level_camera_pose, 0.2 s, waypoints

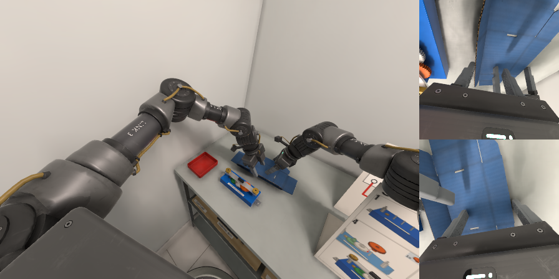R 321 569 455, -30 93 23, 63 2 77, 99. L 234 537 413, 42 90 -8, 62 -23 75, 60. Base. Camera 1435, 0 65 76, 100 0 0
R580642364470593523563502577099 L558634353542590492562477575060 B500500500

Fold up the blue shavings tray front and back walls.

R580644364470593522563502577099 L561635356538592488563483576060
